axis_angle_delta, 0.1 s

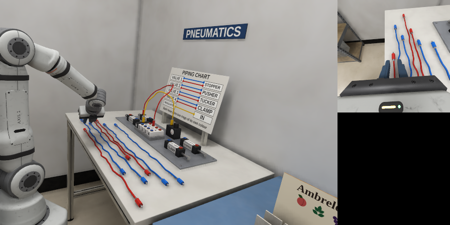R 470 107 895, 42 61 -68, 84 -55 2, 20. Base. Camera -343 -658 1240, 90 37 -24, 40 -91 11

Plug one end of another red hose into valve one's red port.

position: 0.0 0.0 -1.6; rotation: 0.70 0.26 -0.66 1.7
base: 0.0 0.0 0.0
